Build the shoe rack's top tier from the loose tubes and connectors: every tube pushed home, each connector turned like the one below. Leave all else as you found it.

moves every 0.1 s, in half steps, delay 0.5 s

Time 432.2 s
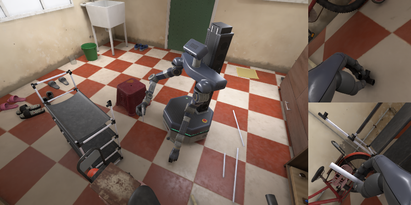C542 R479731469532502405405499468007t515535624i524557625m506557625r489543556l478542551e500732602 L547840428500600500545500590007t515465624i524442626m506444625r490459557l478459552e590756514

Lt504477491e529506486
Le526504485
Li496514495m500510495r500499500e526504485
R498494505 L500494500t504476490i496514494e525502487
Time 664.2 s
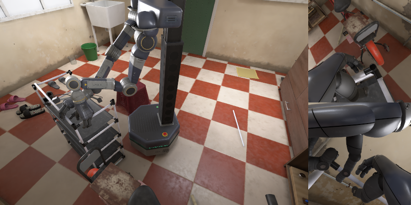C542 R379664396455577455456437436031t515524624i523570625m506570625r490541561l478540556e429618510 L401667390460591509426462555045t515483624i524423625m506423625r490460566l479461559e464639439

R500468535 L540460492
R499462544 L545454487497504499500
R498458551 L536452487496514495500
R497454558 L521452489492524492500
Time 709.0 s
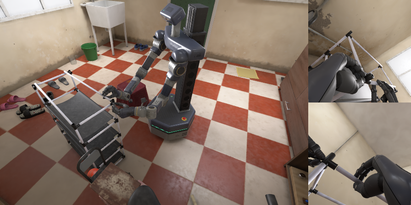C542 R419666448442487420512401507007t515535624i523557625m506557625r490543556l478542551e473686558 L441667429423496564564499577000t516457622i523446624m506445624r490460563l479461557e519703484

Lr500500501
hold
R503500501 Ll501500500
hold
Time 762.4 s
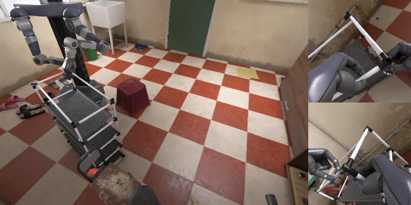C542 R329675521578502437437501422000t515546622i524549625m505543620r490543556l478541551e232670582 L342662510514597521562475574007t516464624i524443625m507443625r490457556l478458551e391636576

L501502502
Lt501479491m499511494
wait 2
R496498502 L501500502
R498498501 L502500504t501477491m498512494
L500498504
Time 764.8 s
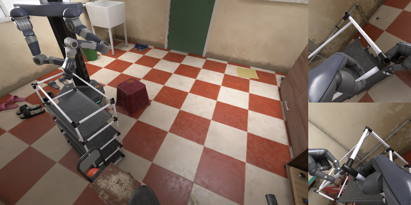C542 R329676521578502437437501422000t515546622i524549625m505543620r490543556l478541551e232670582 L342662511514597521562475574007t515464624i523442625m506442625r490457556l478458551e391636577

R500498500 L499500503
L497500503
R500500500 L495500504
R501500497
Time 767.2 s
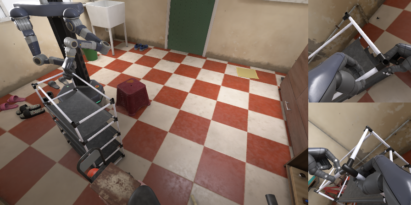C542 R330675521578502437437501422000t515546622i524549625m505543620r490543556l478541551e233670581 L341662511515597521561475575007t514464624i523442625m506442625r490457556l478458551e391636577

Rt497497499i502503501m497502500 L496500506t500501500i500499500m500499500
R502500499t497496499i502505501m497504501 L496500506t500502500i500498500m499498500
Rt498494499i502506501m498506501 Lt500503500i500497500m500497500
Rt498492501i501506501m498508502 Lt500504500i500496500m500496500
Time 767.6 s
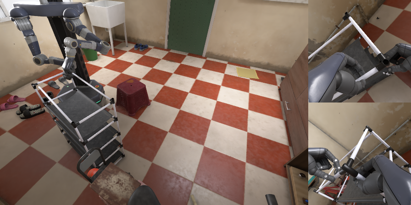C542 R330675521578503437437501422000t516545622i524549625m506543621r490543556l478541551e233670581 L341662511515597521561475575007t515464624i524442625m506442625r490457556l478458551e391636577

Rt497481502i501516501m499520504r500499502l500499504 Lt500509500i500491500m500490500r500502503l501502502
Rt498480502i501517500m500521504r500498506l500499503 Li500492500m500492500r500503504l500501503
Rt500485502i500515500m501519504r500498504l500498506 Lr500501505l501502506
Ri498506499m501511502r500497504 Lr500501503l500501504
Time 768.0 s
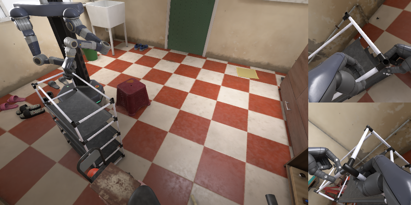C542 R330675520578502437437501422000t516544621i525551625m504543620r490543556l478541551e233670581 L341662511515597521561475575010t515466624i524441625m506441625r490457556l478458551e390636577

Rm502505501r500498503l501499504 Lr500500502
Rm502502500r500499503 Lr500500502l500500502
Rm502500500r500500502l501500502 Lr500500502
Rr500500502 Lr500500502
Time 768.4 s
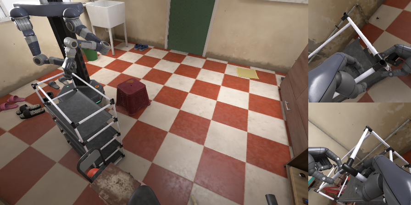C542 R330676520578502437437501422020t513528622i527566627m502561624r490542558l478540554e234670581 L341662512515597521561475575026t515474624i524433625m506432625r490459558l478460553e390637577

R497498503t501501501i499500500r500500502 Lr500500502l500500502
Rr500501501 L500498500r500500502
Ri499499500m501500500r500501501 Lr500500502
Ll501500501
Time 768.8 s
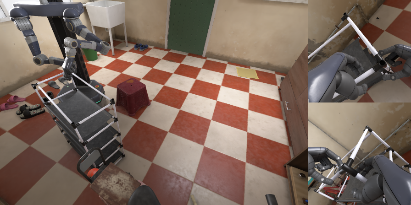C542 R330676520578502437437501422036t514521623i525572626m504572626r490539563l478539558e233670581 L341662512515597521561475575030t515476624i524431625m506431625r490459562l478461556e390637577

hold
hold
R491498508 L497484499
R482498514 L496468495
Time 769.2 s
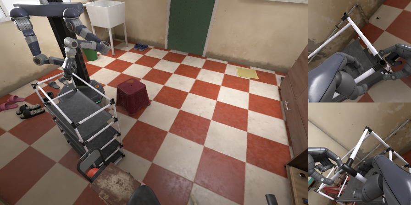C542 R330676521578503437437501422035t514522624i524572626m506572626r490540565l479539560e233670581 L341662511515597521561475575030t515476624i524431625m506431625r490459565l478461559e390637577

R479498518 L498450490
R479498518 L507440486
R477498518 L526446485496488500500
R474498520 L546462485493474499500
R472498525 L565478485490468498500e517490530
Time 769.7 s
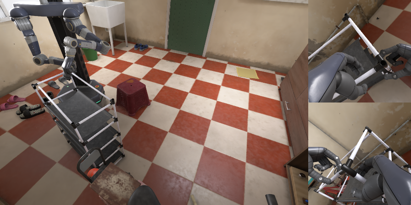C542 R330676521578503437437501422034t515522624i523571626m506572626r490540566l479539560e233670582 L341661511515597521561475575030t515476624i524431625m506431625r490459566l479461560e391636577

R469498529 L577490487489466496500e517496539
R471498528 L580494488489466496500e513504540
R474496526497498499500 L581496487488466497500e508508538
R483496522497496499500 L581496487488466497500e506506534
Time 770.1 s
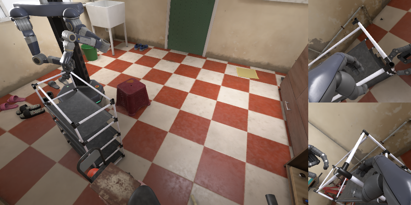C542 R325675525578503437437501422034t515522624i523571626m506572626r490540566l479539560e228671586 L343650508514597520559476577030t515476624i524431625m506431625r490459566l479461560e392630572

R491496519499494498500 L582496489489466496500e505502528
R497496514500494500500 L581494487489466496500e504502524
R501494513500494500500 L581494487489466496500e502502521
R501494513499494498500 L581496487489464496500e502502519
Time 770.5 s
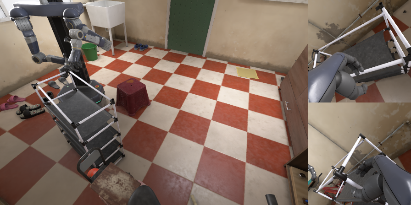C542 R318675531578503437437500422034t515522624i523571626m506572626r490540566l479539560e222671593 L362647504511598515534482592030t515476624i524431625m506431625r490459566l479461560e395629579

R502496514499494498500 L581496487489466496500e502502514
R504494514499494498500 L581494487488466497500e500504511
R503494512500494500500 L581494487488466497500e501500508
R501496513500494500500 L581496487489466496500e502496504
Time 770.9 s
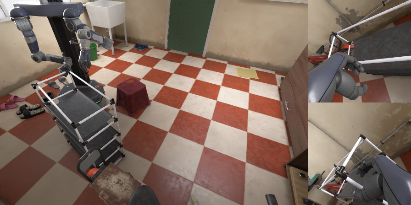C542 R317674534580502441441500420034t515522624i523571626m506572626r490540566l479539560e218671598 L380646501510599510508489599030t515476624i524431625m506431625r490459566l479461560e397630586

R502496514499494498500 L581496487489466496500e502496499
R502494514497494499500 L580496488489466496500e502496495
R503494512498494501500 L580494488489464496500e501496493
R501494513500494500500 L580494488489464496500e502494488
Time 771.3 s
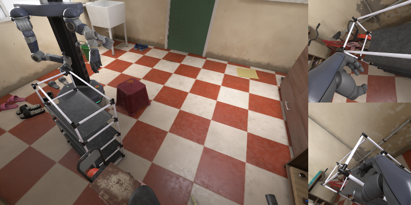C542 R318673537583501444444501417034t515522624i523571626m506572626r490540566l479539560e216670600 L396645498510599505485496599030t515476624i524431625m506431625r490459566l479461560e397630589

R502494514499494498500 L580494488489466496500e501492487
R502494514499494498500 L581494487488466497500e501490482
R503494512500494500500 L581494487488466497500e502488480
R503496512500494500500 L579496486489466496500
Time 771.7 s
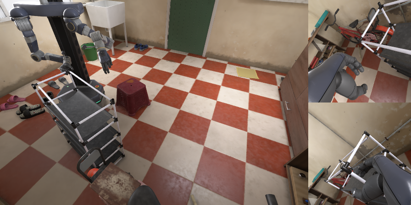C542 R319672540585501448448500415034t515522624i523571626m506572626r490540566l479539560e215670602 L415645495512599501460504592030t515476624i524431625m506431625r490459566l479461560e397629589

R501496513499494498500 L579494486489466494500
R501494513499494498500 L579494486489466494500
R501494513498494501500 L580494488489466496500
R501494513498494501500 L581494487489466496500
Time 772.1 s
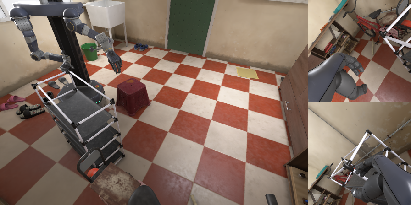C542 R319671543588500452452500412034t515522624i523571626m506572626r490540566l479539560e213669603 L436644492514599496435513575030t515476624i524431625m506431625r490459566l479461560e398627586

R501496513 L575494487489468496500e496464454
R502496510499496498500 L544496492492480497500e499472472
R500498504 L513496499497492497500e500490489
R498498501500500500500
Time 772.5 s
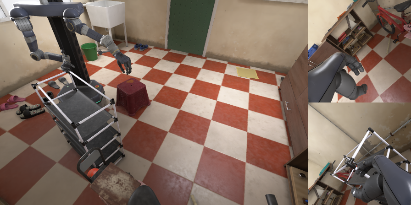C542 R320670545590500456456500410034t515522624i523571626m506572626r490540566l479539560e212669605 L451644489518598493420519557030t515476624i524431625m506431625r490459566l479461560e398624579

hold
L498498501
R499500503
B501500499
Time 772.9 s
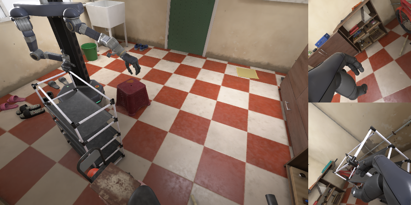C542 R321670547591500459459500409034t515522624i523571626m506572626r490540566l479539560e211669606 L467643486522597491410524538030t515476624i524431625m506431625r490459566l479461560e397617571

B507497495
B517493486
B529488476
B540483467
B549478460
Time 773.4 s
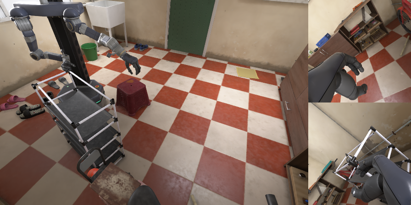C542 R321669547591500459459500409034t515522624i523571626m506572626r490540566l479539560e211669606 L467643486523597491410524537030t515476624i524431625m506431625r490459566l479461560e397617570

R497500497 B554476456
B556475454
B555475454
B552477456
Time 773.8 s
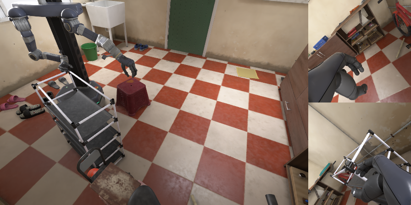C542 R318669542590500456456499410034t515522624i523571626m506572626r490540566l479539560e208669601 L462643477522597489411525539030t515476624i524431625m506431625r490459566l479461560e393617559

B546480461
B538484469
B527488478
B515494487
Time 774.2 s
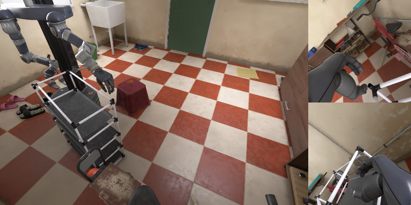C542 R295670511583500444444500417034t515522624i523571626m506572626r490540566l479539560e197669588 L429643426521597487418524552030t515476624i524431625m506431625r490459566l479461560e374617521

hold
hold
hold
hold
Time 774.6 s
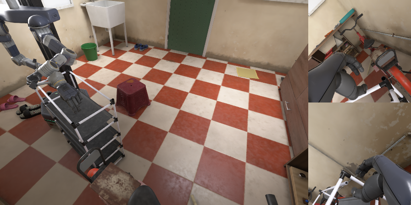C542 R274670489576500435435500424034t515522624i523571626m506572626r490540566l479539560e185669577 L396643389519597485425525561030t515476624i524431625m506431625r490459566l479461560e354617490

hold
hold
hold
hold
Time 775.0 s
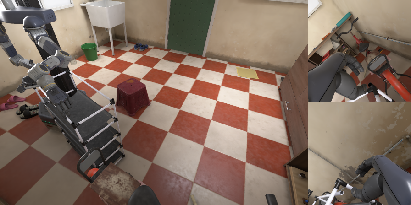C542 R270669486574500433433499426034t515522624i523571626m506572626r490540566l479539560e183669575 L390643383519597484426525563030t515476624i524431625m506431625r490459566l479461560e350617484

Lt514517500i497502500m498502500
Lt513525501
Lt513523501
Lt513517499
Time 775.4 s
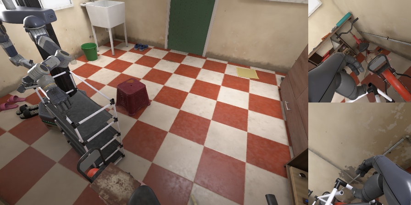C542 R270670486574500433433500426034t515522624i523571626m506572626r490540566l479539560e183669575 L390643383519597484426525563030t515476624i524431625m506431625r490459566l479461560e350617484

Lt514511497
Lt514507497
Lt515503496
Lt515501496
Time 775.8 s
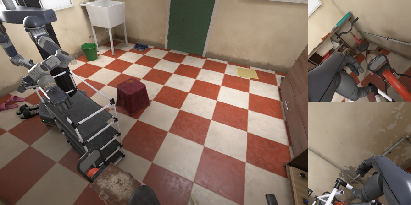C542 R270670486574500433433500426034t515522624i523571626m506572626r490540566l479539560e183669575 L390643383519597484426525563036t521483625i523432625m505432625r490459566l479461560e350617484

Lt516499495
Lt515499494
Lt515498493
Lt514498493
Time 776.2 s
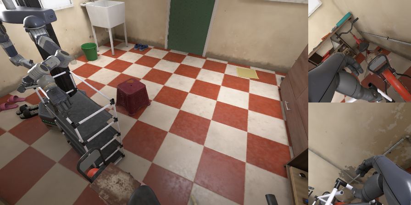C542 R270670486574500433433500426034t515522624i523571626m506572626r490540566l479539560e183669575 L390643383519597484426525563059t540507623i521433625m504433625r490459566l479461560e350617484

R500500500 L502504499t513498494
R511500489 L517536493500498500500t512498494
R522500480 L529568487500496500500t512497493
R526500474 L520570491t513496490
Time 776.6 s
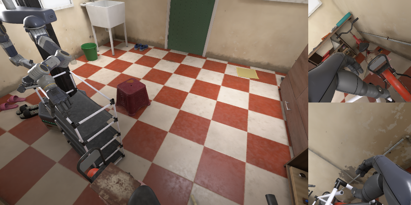C542 R270670486574500433433500426034t515522624i523571626m506572626r490540566l479539560e183669575 L390643383519597484426525563059t559507617i521433625m504433625r490459566l479461560e350617484

R527500476 L503550501t512496491
R525498476 L494538507t508498493
R525498478 L494536507
R525498476 L496534506
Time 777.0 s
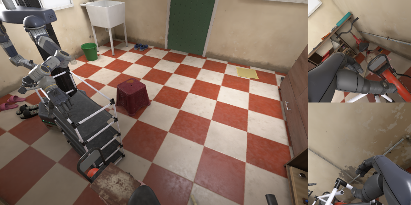C542 R271670485574499433433500426034t515522624i523571626m506572626r490540566l479539560e184669573 L392646382519597484426524562058t576505609i521433625m504433625r490459566l479461560e349618483

R523498477502498499500 L495528504
R514498487 L495516504
hold
hold
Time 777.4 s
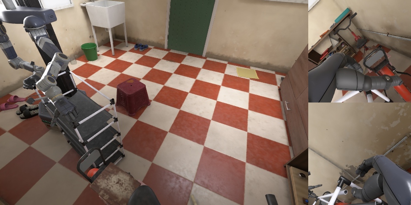C542 R277670479574499433433500426034t515522624i523571626m506572626r490540566l479539560e188671563 L394659381519597484425524562053t591501599i521433625m504433625r490459566l479461560e346622482

hold
hold
hold
R500500500
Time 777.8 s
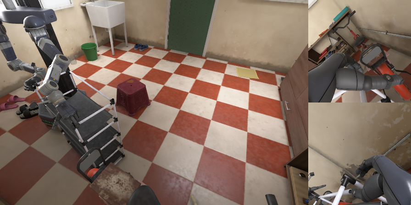C542 R282670474574500433433500426034t515522624i523571626m506572626r490540566l479539560e191671556 L393666381519597485425524561053t592501598i521433625m504433625r490459566l479461560e345625483

R503500497 L498496505
R507498495 L496496506
R507498495 L494498507
R506500498 L494498507
R506498498 L494498507
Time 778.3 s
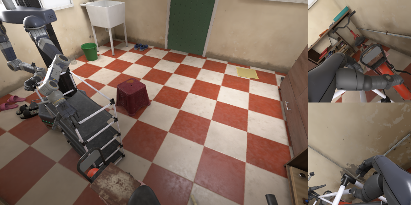C542 R282670474575500433433501425034t515522624i523571626m506572626r490540566l479539560e191671556 L393666381519597484425524561053t592501598i521433625m504433625r490459566l479461560e345625483

R507498495 L493498505
R507498495 L493498505
R505500496
Lm500503498
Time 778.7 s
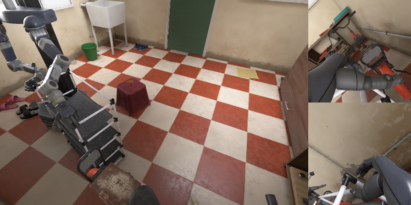C542 R283670473574500433433501426034t515522624i523571626m506572626r490540566l479539560e192671554 L393666382519597484425525561053t592501598i521433625m504433625r490459566l479461560e346625484

R500498500 L497498503m501507497
Rt501500500 Li500501501m501510496
Lm501512496
Li500502501m500513496
